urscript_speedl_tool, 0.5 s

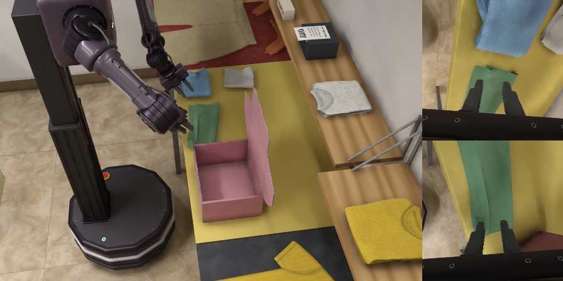R -103 1315 1217, 54 81 22, 84 -54 -6, 25. L -110 1315 1429, 52 85 1, 81 -50 30, 31. Base. Camera 1397, -1 75 66, 100 1 0

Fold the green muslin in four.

speedl(in_tool([-0.009, -0.007, 0.026, 0.32, -0.18, 0.03]), a=5) # right
rq_move(190) # right
speedl(in_tool([-0.007, -0.018, 0.027, 0.39, 0.06, 0.21]), a=5) # left
rq_move(188) # left
set_base([0.000, 0.000, 0.000])
